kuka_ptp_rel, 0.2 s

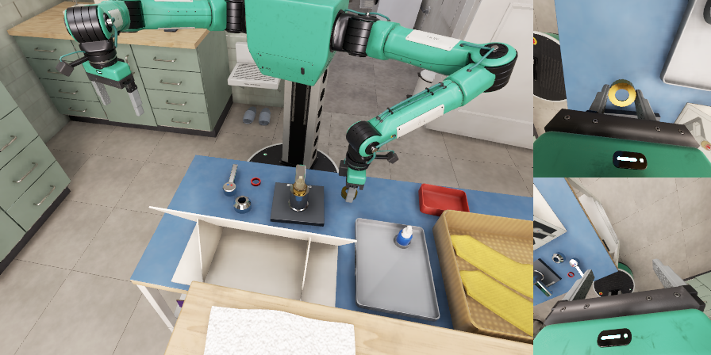R joints 102 33 -85 72 -84 105 -140, 699 -239 301, 0 0 -100, 0 -100 0, 110. L joints 107 67 -124 113 89 -71 150, 504 383 50, 0 1 -100, 97 26 0, 47. Torso joints 561. Camera 1162 432 759, -61 -31 -72, -44 90 -1

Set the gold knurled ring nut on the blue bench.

R: PTP_REL {A1 0.00, A2 -0.03, A3 -0.01, A4 -0.05, A5 0.00, A6 0.00, A7 -0.02}
L: PTP_REL {A1 -0.91, A2 -0.18, A3 -0.17, A4 -0.25, A5 -0.61, A6 0.84, A7 0.13}
L: GRIP(33.5)
